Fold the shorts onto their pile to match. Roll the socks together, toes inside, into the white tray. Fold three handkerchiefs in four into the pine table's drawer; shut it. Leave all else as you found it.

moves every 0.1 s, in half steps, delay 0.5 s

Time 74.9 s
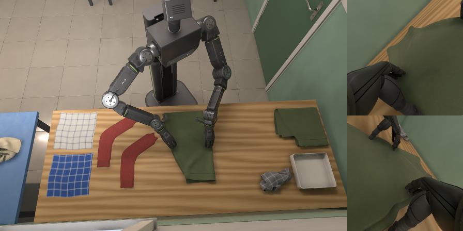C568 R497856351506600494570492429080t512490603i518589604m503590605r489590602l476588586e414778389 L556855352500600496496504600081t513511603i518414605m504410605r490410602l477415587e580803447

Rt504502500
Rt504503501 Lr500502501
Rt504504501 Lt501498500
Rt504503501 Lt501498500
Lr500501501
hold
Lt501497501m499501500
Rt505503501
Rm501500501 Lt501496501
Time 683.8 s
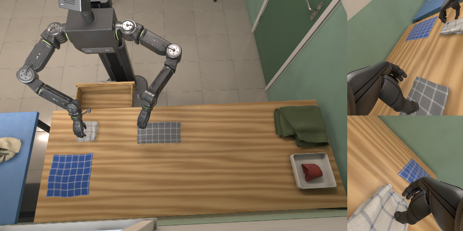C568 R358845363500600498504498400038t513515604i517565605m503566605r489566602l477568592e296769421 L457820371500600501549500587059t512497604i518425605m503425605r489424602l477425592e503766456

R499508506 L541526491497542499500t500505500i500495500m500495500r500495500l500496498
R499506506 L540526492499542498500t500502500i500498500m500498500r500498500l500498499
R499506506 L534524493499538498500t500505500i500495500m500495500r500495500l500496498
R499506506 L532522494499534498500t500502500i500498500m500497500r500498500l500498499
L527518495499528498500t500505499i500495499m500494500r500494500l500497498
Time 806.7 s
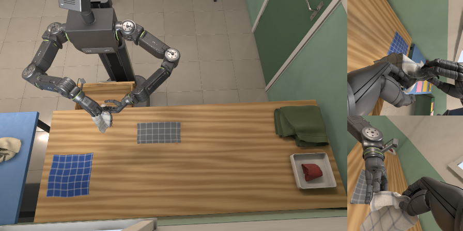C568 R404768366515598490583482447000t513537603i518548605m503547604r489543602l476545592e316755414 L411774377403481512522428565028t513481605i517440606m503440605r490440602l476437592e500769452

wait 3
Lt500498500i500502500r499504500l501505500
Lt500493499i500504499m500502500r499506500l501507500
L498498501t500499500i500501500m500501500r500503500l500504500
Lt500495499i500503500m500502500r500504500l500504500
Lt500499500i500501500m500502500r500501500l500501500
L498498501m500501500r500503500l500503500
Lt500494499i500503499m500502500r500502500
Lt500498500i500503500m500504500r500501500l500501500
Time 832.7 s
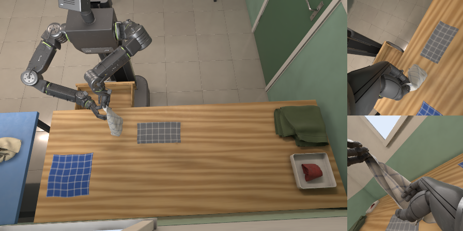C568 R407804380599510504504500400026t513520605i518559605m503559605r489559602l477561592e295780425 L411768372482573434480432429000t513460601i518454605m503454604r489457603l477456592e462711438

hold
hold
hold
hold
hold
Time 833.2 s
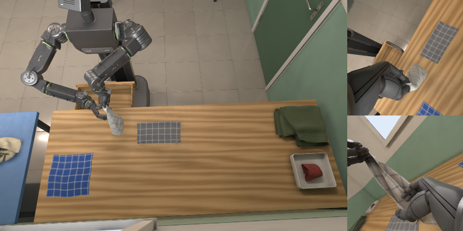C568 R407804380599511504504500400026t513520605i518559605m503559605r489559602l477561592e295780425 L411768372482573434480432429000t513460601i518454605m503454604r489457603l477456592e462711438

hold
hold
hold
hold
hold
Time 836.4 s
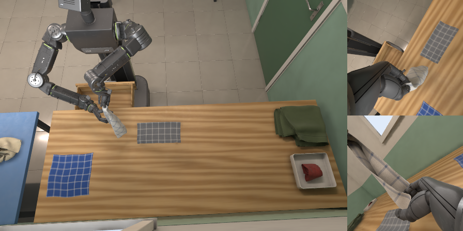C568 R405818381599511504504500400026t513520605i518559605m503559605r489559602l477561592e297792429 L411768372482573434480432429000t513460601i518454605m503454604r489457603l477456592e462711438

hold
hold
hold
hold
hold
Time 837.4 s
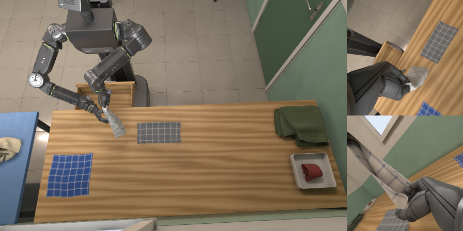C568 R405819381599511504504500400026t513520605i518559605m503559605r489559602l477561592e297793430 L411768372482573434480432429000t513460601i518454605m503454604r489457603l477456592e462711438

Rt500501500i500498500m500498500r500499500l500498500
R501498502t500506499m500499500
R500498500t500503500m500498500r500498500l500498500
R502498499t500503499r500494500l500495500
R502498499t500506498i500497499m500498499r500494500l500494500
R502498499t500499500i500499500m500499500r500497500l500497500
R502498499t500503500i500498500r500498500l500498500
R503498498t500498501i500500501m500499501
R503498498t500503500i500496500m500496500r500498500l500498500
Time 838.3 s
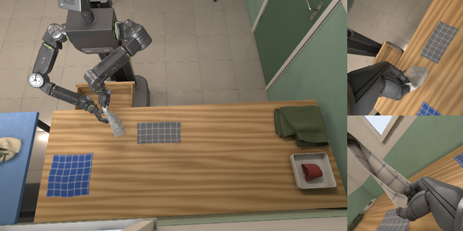C568 R405819380599510504504500400021t513524605i518557605m503558605r489558602l477559592e297793430 L411768372482573434480432429000t513460601i518454605m503454604r489457603l477456592e462711438

R501498497i500495500m500495500
R501500497t500504500i500495500m500495500r500497500l500497500
R501500497t499500500i500499500m500499500r500496500l500496500
Rt500505499i500498499m500499499r500496500l500496500
R501498497t500501500i500498500m500498500r500498500l500498500e504496495
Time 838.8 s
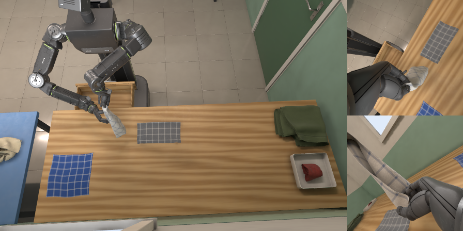C568 R406819379599510504504500400016t513526604i518555605m503555605r489552602l477554592e297793430 L411768372482573434480432429000t513460601i518454605m503454604r489457603l477456592e462711438

R501498497i500499500m500499500r500497500l500497500
Rt500504499i500497500m500498500
R502498499t500502501i500497500m500496500r500495500l501495500
Rt500503500i500496500m500495500r500494500l501494500
Rt500502501i500496500r500494500
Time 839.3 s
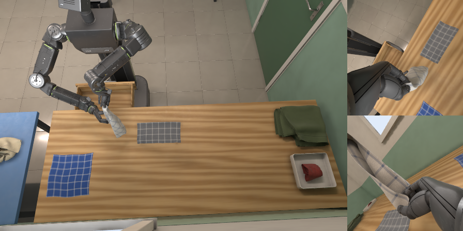C568 R406819379599510504504500400008t513530604i518550605m503551605r489548602l476549592e298793430 L411768372482573434480432429000t513460601i518454605m503454604r489457603l477456592e462711438

Rt500504500i500495500m500495500r500495500l500495500
Rt500504500i500495500m500495500
Rt500506500i500494499m500495500
Rt500507500i500493498m500495500
Ri500496499m500499500
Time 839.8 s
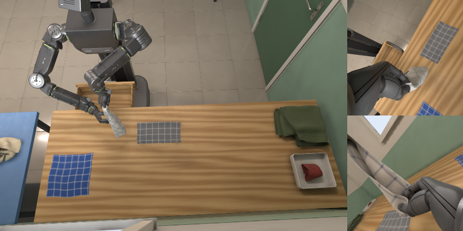C568 R406819378599510504504500400001t513533604i518546605m503546605r489542603l477544592e298793429 L411768372482573434480432429000t513460601i518454605m503454604r489457603l477456592e462711438

Rt501511496i499493497m500496498
Rt502519494i498489496m501493497
Rt502522492i498487494m501492496
hold
hold
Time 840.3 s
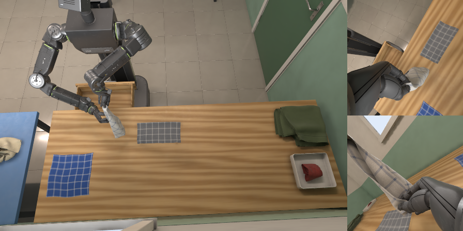C568 R406819378599510504504500400000t512533606i519543606m503542607r489538603l477540592e298793429 L411768372482573434480432429000t513460601i518454605m503454604r489457603l477456592e462711438

Ri494489496
hold
hold
Ri496488495
hold
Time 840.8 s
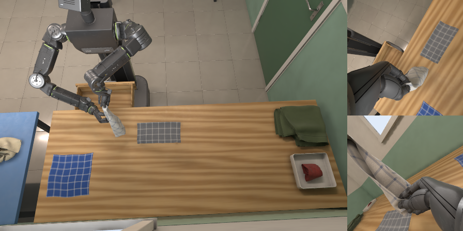C568 R406819378599510504504500400000t514536606i523541605m503541606r489538603l477540592e298793429 L411768372482573434480432429000t513460601i518454605m503454604r489457603l477456592e462711438

hold
Rm501493497
hold
hold
hold
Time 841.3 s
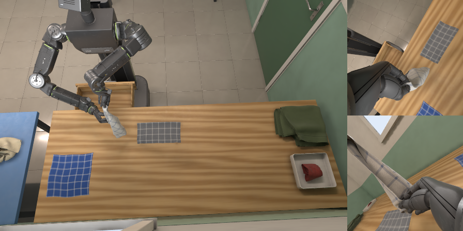C568 R406819378599511504504500400000t512537605i518543606m503541606r489538603l477540592e298793429 L411768372482573434480432429000t513460601i518454605m503453604r489457603l477456592e462711438

hold
hold
hold
hold
hold
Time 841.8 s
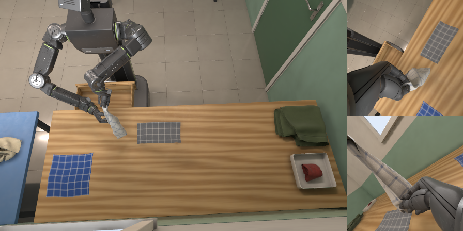C568 R406819378599510504504500400000t511536605i516543606m503542607r489538603l477540592e298793429 L411768372482573434480432429000t513460601i518454605m503453604r489457603l477456592e462711438

hold
hold
hold
hold
hold
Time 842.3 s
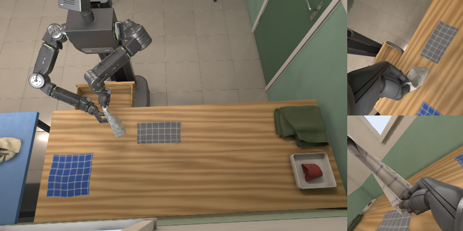C568 R406819378599510504504500400000t511536605i516543606m503542607r489538603l477540592e298793429 L411768372482573434480432429000t513460601i518454605m503453604r489457603l477456592e462711438

hold
hold
hold
hold
hold
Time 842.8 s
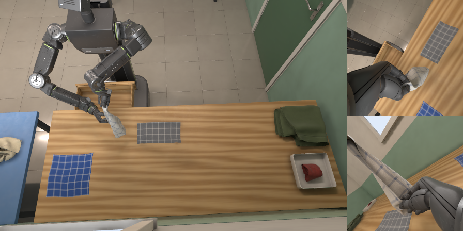C568 R406819378599510504504500400000t511536605i516543606m503542607r489538603l477540592e298793429 L411768372482573434480432429000t513460601i518454605m503453604r489457603l477456592e462711438

hold
R497496502498500501500 L499498503500492500500
R491496501499500503500 L499500503501484502500
R488494500499498503500 L498500504501476502500
R486492499499498506500 L498500504501472502500
R486490499499496506500 L498500504503468501500
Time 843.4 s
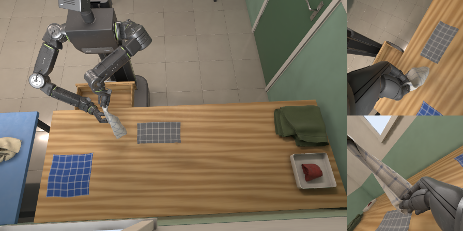C568 R406819378599510504504500400000t511536605i516543606m503542607r489538603l477540592e298793429 L411768372482573434480432429000t513460601i518454605m503453604r489457603l477456592e462711438

R485490498499496506500 L498500501503464501500e476494496
R485490498499496506500 L498500501503460501500
R482490497500496507500 L497500502503458501500
R480488498500496507500 L497500502503458501500
R481488500500496507500 L497500502503456501500e474496495
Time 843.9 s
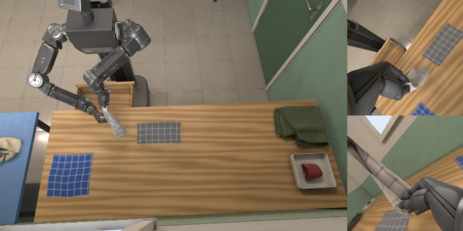C568 R404818377599513505505499400000t511536605i516543606m503542607r489538603l477540592e296791429 L411769373492574433492433426000t513460601i518454605m503453604r489457603l477456592e460711438

R480488498500496507500 L498500501503456501500
R480488498500496507500 L498500501503454501500
R480488498500496507500 L497500502503456501500
R480488498500496507500 L497502499503456501500e475502494
R479486496497496507500 L497502499501456502500
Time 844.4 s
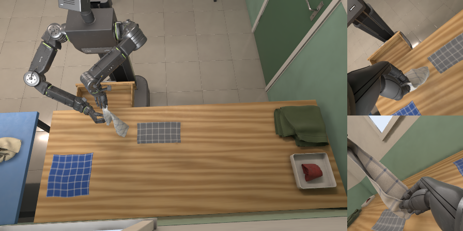C568 R400817376598518507508500400000t511536605i516543606m503542607r489538603l477540592e293787429 L411769372512576436515435426000t513460601i518454605m503453604r489457603l477456592e455710437

R479486496497496507500 L500500500501458502500
R479486496498496508500 L500500500504458502500e491516485
R482486497498496508500 L500500500504460502500
R483484496499494510500 L502502499503458505500
R482484497498494513500 L501502497504458507500
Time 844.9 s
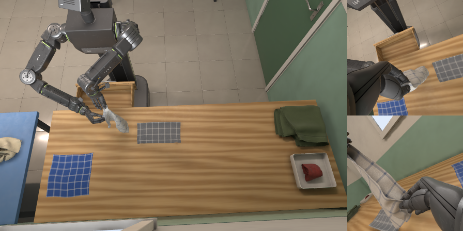C568 R396815376597522510510500401000t511536605i516543606m503542607r489538603l477540592e290784429 L411769372530577443537436432000t513460601i518454605m503453604r489457603l477456592e451709436

R481482495497494514500 L501502497504458507500
R479480496495496515500 L501502497505458509500
R478480495495496515500 L503504498504458510500e503520486
R478478495496496517500 L503504498504458510500
R480480494496494517500 L505504497502458508500
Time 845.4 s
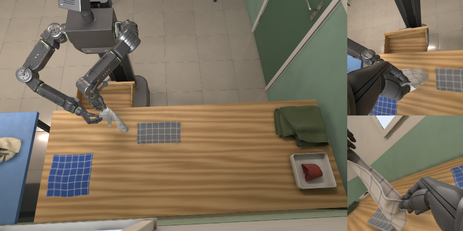C568 R391812374595529513514499401000t511536605i516543606m503542607r489538603l477540592e286779430 L411770372545579458559439447000t513460601i518454605m503453604r489457603l477456592e448711434

R480478494498494515500 L504504495504458507500
R477478493497496514500 L504506495505460509500
R477478493497496514500 L504506495505460509500e508524486
R477478493495496515500 L506506494504460510500
R480478494495494515500 L506506494502460508500
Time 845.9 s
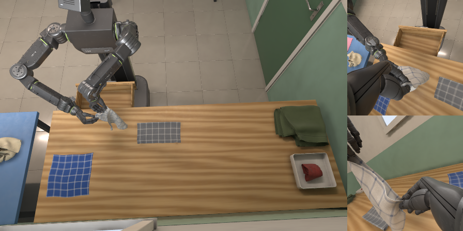C568 R386809373591538515517498401000t511536605i516543606m503541607r489538603l477540592e284771429 L412771371550583474575444464000t513460602i518454605m503453604r489457603l477456592e449714432

R480476494495494515500 L506506494502460508500
R480474494497494514500 L504504495504460507500
R480476494497496514500 L504504495505460509500
R481476493497496514500 L506506494505460509500
R483478492497496514500 L506506494504462510500
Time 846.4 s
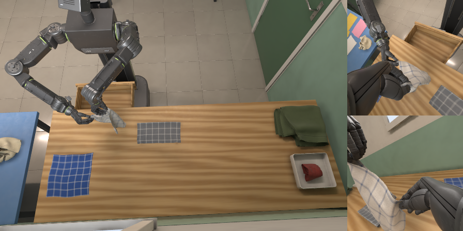C568 R381806371586548517520497402000t511536605i516543606m503541607r489538603l477540592e283764430 L412772370550586492585450487000t513460602i518454605m503453604r489457603l477456592e450717430

R484478493497496514500 L506506494502462508500
R484478493496496517500 L506506494502462508500
R485478495496496517500 L507506496502460508500
R487478494496498517500e507462496 L505506497497460511500e528512499
R488480496494502518500 L505506497494460513500
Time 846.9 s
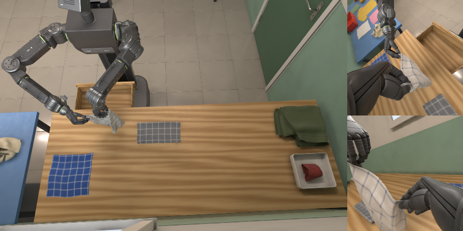C568 R376801368580558518524497403000t512536605i516543606m503541607r489538603l477540592e281758431 L413774369544589511588455514000t513460602i518454605m503454604r489457603l477456592e452720429

R490478495493504519500 L507504496489460516500e551516506
R490476495494504520500 L507504496487460517500e551514511
R487476494494504520500 L507506496487458517500e551516511
R487476494493506523500 L507506496486456516500e548514513
R487476494493506523500 L506506494487456517500
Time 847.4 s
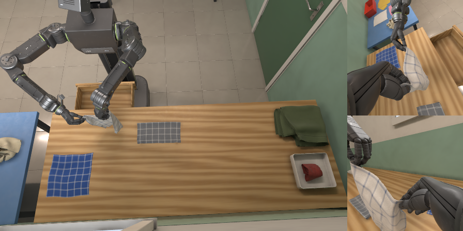C568 R372797367573566518526497404000t512536605i516543606m503541607r489538603l477540592e281754431 L413775368534591522584460536000t513460602i518454605m503454604r489457603l477456592e454720429

R487476494493506523500e515456502 L504506495485456518500
R490476495493506523500e513468502 L504506495485456518500
R490476495492506521500e510476501 L505508497486456516500
R489476493492506521500e510480501 L505506497486458516500e526498515
R489476493494506520500e509482499 L505508497486460516500e526508512
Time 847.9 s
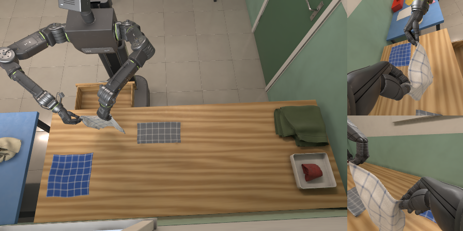C568 R369793365563577512523496403000t512536605i516543606m503541607r489538603l477540592e283742431 L414777366517596521573474564000t513460602i518454605m503454604r489457603l477456592e465723432

R490478495494504520500e509486499 L504506495487460517500e527512509
R491480494494504520500e509488499 L504506495489460516500e520510506
R492480495494504518500 L504506495490462514500e516508507
R490480495494506518500 L502506496490464514500e514510503
R491480496493504516500 L502504496488468512500e513510502
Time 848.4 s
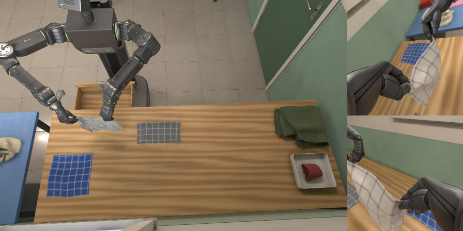C568 R366789363551586506520495402000t512536605i516543606m503541607r489538603l477540592e285734432 L414779364499599513551489585000t513460602i518454605m503454604r489458603l477456592e472721436

R493484497495504515500 L501504497491470512500
R496486498494504513500 L502504499492472510500e509512499
R495488496496504512500 L502506499492474510500
R494490499497502511500 L502504499493478507500e508516498
R494490499498502508500 L500502500494484506500
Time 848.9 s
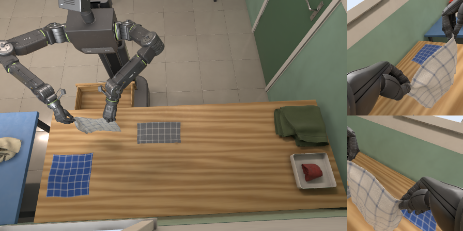C568 R364785361539592500517493402000t512536605i516543606m503541607r489538603l477540592e287730433 L415781363486599503526500597000t513460602i518454605m503454604r489458603l477456592e477723439

L501500502496490505500
hold
hold
hold
hold
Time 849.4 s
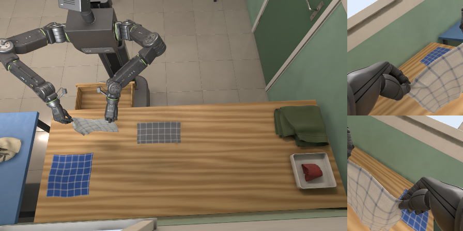C568 R362782359530595497516492402000t512536605i516543606m503541607r489538603l477540592e289727433 L415782361480598494507508599000t513460602i518454605m503454604r489458603l477456592e479724439

hold
hold
hold
hold
hold
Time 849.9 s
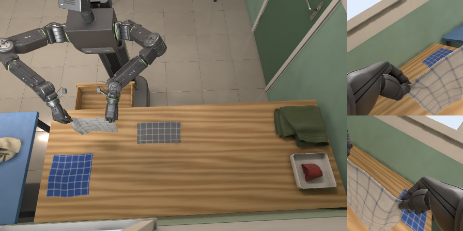C568 R362782359529596496515491402000t512536605i516543606m503541607r489538603l477540592e290726433 L415782361478597492503509600000t513460602i518454605m503454604r489458603l477456592e480725439

hold
hold
R500510500499502503500 L501512497502498499500
R500524496501504506500e509514485 L501526494502496499500
R502538492501508509500e512524478 L502540492502496499500
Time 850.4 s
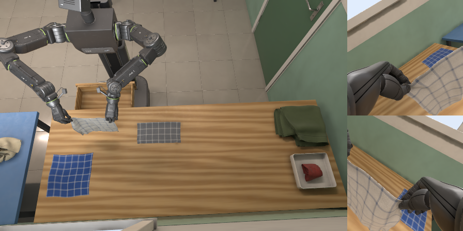C568 R362782359529596496515491402000t512536605i516543606m503541607r489538603l477540592e290726433 L415782361478597492503509600000t513460602i518454605m503454604r489458603l477456592e480725439

R503546489501510509500e515530474 L503548489502496499500
R502550492501510509500e519522477 L502550492502496499500
R501548497501510509500 L502550496504496500500
R499548510502506508500 L502548511
R499546524505502504500 L500548523504498500500
R499546536506500501500 L499546536504500500500e514534496
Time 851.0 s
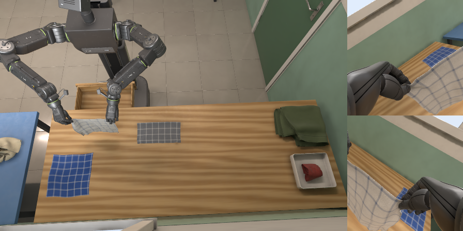C568 R362785358526596496514492401000t512536606i516543606m503541606r489538603l477540592e291728431 L415785360479597493502508600000t513460602i518454605m503454604r489458603l477456592e479727438

R497546544507498500500 L498546543506500499500e518534498
R497544544507498500500 L500544545507502500500
R498542546507498500500 L500542545509502499500
R500542545508498502500e483534499 L498540546509502499500
R499542548508498502500 L499540548509502499500
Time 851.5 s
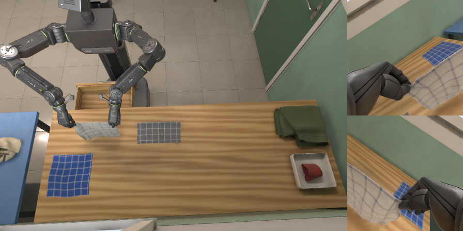C568 R362796358521598496508494400000t512536606i516544606m504541606r489538603l477540592e293732428 L415796360479598495500505600000t513460602i518454605m503454604r489458603l477456592e478731435

R498540546507498500500 L499540548507502500500
R498538546507498500500 L499538548507502500500
R498538546509498499500 L499538548507502500500
R499536548510498501500 L498538546509502499500
R499538548510498501500 L498540546510502501500e504514500
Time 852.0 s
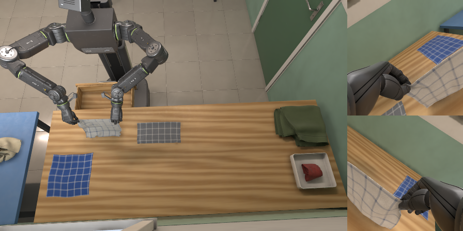C568 R361806368520598502509500400000t512536606i516544606m504541606r489538603l477540592e289738428 L415806370480598501501500600000t513460602i518454605m503454604r489458603l477456592e482737436

R499540548510498501500 L499540548512502500500e502510499
R499542548510498501500 L499540548512502500500e504512500
R499542548510498501500 L499540548512502500500e506528499
R498538546510498501500 L500538545510502501500e513538502
R499534540510498501500 L498536543509502499500e510536501
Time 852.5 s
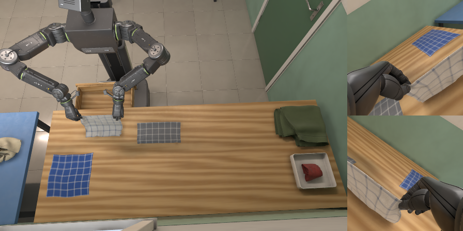C568 R361814377520598507511505401000t512536606i516544606m504541606r489538603l477540592e287741429 L415814379480598505502495600000t513460602i518454605m503454604r489458603l477456592e484740436

R499530536510498501500 L499528536507502500500
R499522529507498500500 L499524529507502500500
R500514519 L499514517
R499506510 L499506510
hold
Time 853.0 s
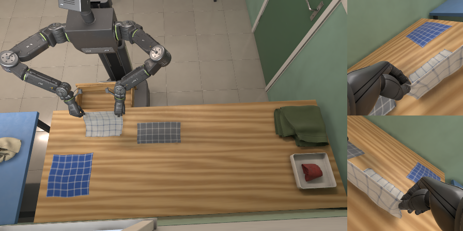C568 R360823386519597514512512401000t512536606i516544606m504541606r489538603l477540592e285745429 L414823389480597514503487599000t513460602i518454605m503454604r489458603l477456592e486745436

hold
hold
hold
hold
hold
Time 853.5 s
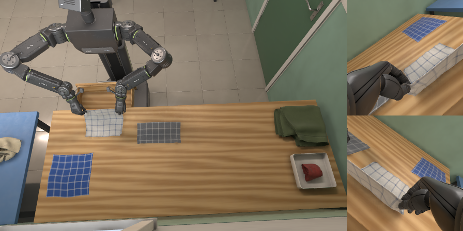C568 R360827392519596519513517402000t512536606i516544606m504541607r489538603l477540592e285748429 L414827394480596518504483598000t513460602i518454605m503454604r489458603l477456592e487748437

hold
R500502493506498501500 L500502493506502499500
R498506482513498502500 L498506482512502500500
R497508472518496503500e519504486 L498510471518504498500
R498512466520496502500 L498512466521504499500
R497512464523496502500 L497512464521504499500
R499514463523496502500 L496512463522504501500
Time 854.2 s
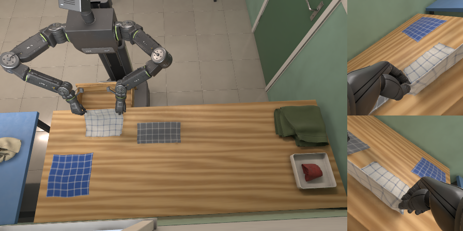C568 R360827392519596519513517402000t512536606i516544606m504541607r489538603l477540592e284748429 L414827394480596518504482598000t513460602i518454605m503454604r489458603l477456592e487748437

R499514463523494502500 L497516462523504500500
R497518462522494501500 L498518459523506500500e462518472
R497520462522494501500 L498520459522506501500
R497522462522496501500 L496522460522504501500
R499524463522496501500 L497526462521504499500
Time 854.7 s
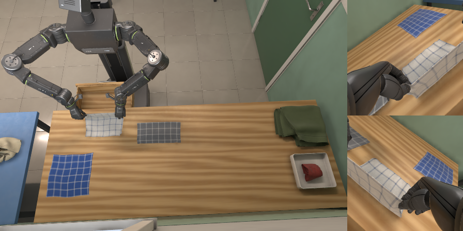C568 R360830385516592535515533407000t512536605i516544606m504541607r489538603l477540592e289748425 L414830387481592533507468594000t513460602i518454605m503454604r489458603l477456592e481748432

R500524465520496502500 L497526464521504499500
R499526468517496501500 L498526466518504498500
R499530468515496502500i501486494 L498528466516504499500
R497532469515498502500 L498530466514502501500
R498532471515498502500 L499532468514502501500
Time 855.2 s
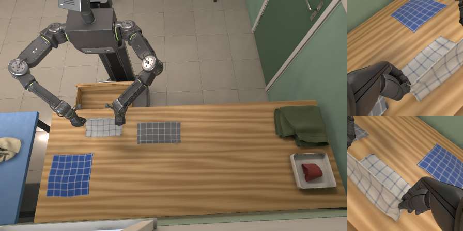C568 R359834378513586549518546413000t512536605i516544606m504541607r489538603l477540592e295752421 L413834379482586548510453588000t513460602i518454605m503454604r489458603l477456592e474752427

R499532475513498502500 L499532472512502500500
R499532479510498501500 L498534478511502498500
R498532482506498501500i496488495 L498534482506502499500
R499532484 L499534487
R500532488 L500530488
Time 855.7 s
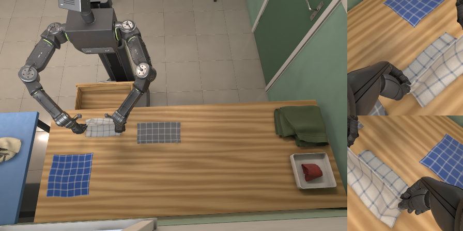C568 R359840370511579561519558421000t514536605i520543606m504541607r489538603l477540592e304761417 L413840372484579560513442580000t513460602i518454605m503454604r489458603l477456592e464762422

R500526493 L500526493
R501516497
L500506500
hold
hold
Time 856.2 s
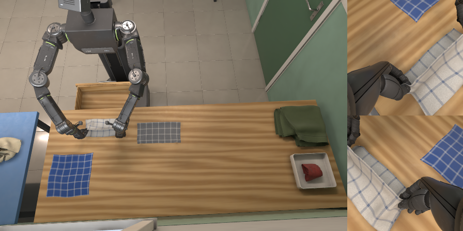C568 R358848365509575566520563425000t514536605i523542605m504540607r489538603l477540592e315771415 L413848366485575565514437576000t513460602i518454605m503454604r489458603l477456592e452772420

hold
hold
R500492500
R500484500 L500496504498500501500
R500476500497500499500
R499472503 L501494506496500500500
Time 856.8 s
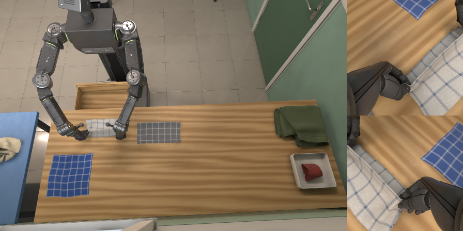C568 R359850365509575565520563425000t514536605i523541605m504540607r489538603l477540592e317773415 L413850366485575565513437576000t513460602i518454605m503454604r489458603l477456592e450774420

R498472501497502499500
R500474500497502499500 L501494506496498500500
R501482497497502499500
R501492497497500499500
R500502493 L501500502
R500512488 L501502502
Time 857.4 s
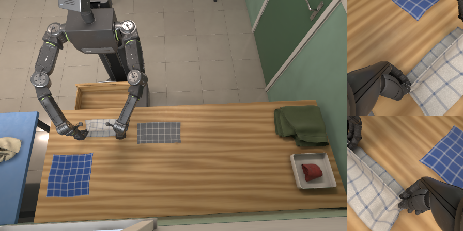C568 R359847364510576565520562424000t514536605i523542605m504540607r489538603l477540592e316771415 L413850366485576564514438577000t513460602i518454605m503454604r489458603l477456592e451774420

R500520488 L501506502
R501522490 L501508502
R500522493 L501508502497500499500
R499522498497500499500 L500508500
R498522501496500500500 L501508502
